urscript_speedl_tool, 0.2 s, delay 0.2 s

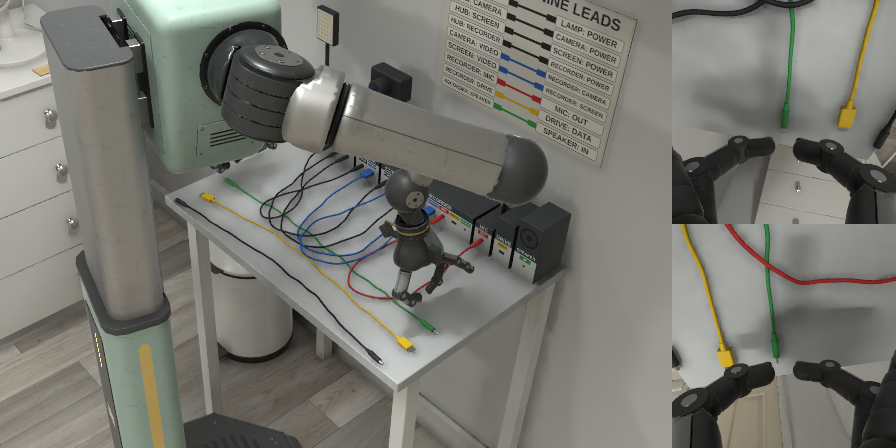R 188 1095 1210, 20 98 -7, 74 -10 67, 15, tips 0 -17 129, 23 102 130, 0 15 130, -23 102 129. L -207 1093 1635, -7 97 22, -70 11 -70, 14, tips 0 17 129, 23 -103 129, 0 -15 131, -23 -101 131. Base. Camera 1156, 1 61 79, 100 -2 0

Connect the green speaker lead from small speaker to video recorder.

speedl(in_tool([0.010, -0.019, 0.104, 0.02, -0.02, 0.08]), a=5) # right
rq_move(225) # right
set_thumb([0.000, 0.000, 0.000]) # right
set_index([0.000, 0.000, 0.000]) # right
set_middle([0.000, 0.000, 0.000]) # right
set_ring([0.000, 0.000, 0.000]) # right
speedl(in_tool([0.032, -0.008, 0.105, 0.00, 0.00, 0.00]), a=5) # left
rq_move(226) # left
set_thumb([0.000, 0.000, 0.000]) # left
set_index([0.000, 0.000, 0.000]) # left
set_middle([0.000, 0.000, 0.000]) # left
set_ring([0.000, 0.000, 0.000]) # left
set_base([0.000, 0.000, 0.00])
